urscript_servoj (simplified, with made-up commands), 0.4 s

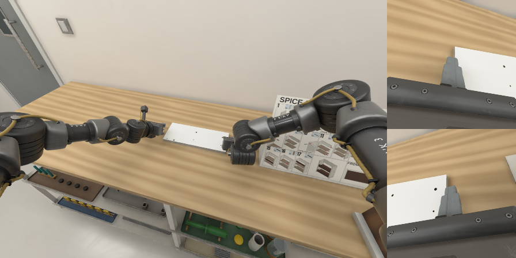R joints 92 23 -125 106 -59 -65 7, 641 -229 48, 83 -16 -53, -23 -97 -7, 0. L joints 84 23 -118 76 -4 -20 -70, 763 100 51, 74 -42 -52, -46 -89 7, 0. Torso joints 744. Base. Head -4 42. Camera 133 -7 587, 74 -6 -67, -8 -100 0
right: servoj([1.6074, 0.3982, -2.1751, 1.8461, -1.0291, -1.1344, 0.1283])
right: rq_move(255)
left: servoj([1.4726, 0.4002, -2.0548, 1.3197, -0.0754, -0.3445, -1.2150])
left: rq_move(255)
set_torso([0.744])
set_base([0.000, 0.000, 0.0000])
set_head([-0.0767, 0.7348])

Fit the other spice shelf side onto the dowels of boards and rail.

right: servoj([1.6085, 0.3953, -2.1723, 1.8417, -1.0306, -1.1300, 0.1269])
right: rq_move(254)
left: servoj([1.4708, 0.4045, -2.0538, 1.3230, -0.0742, -0.3469, -1.2165])
left: rq_move(254)
set_base([0.000, 0.000, 0.0003])
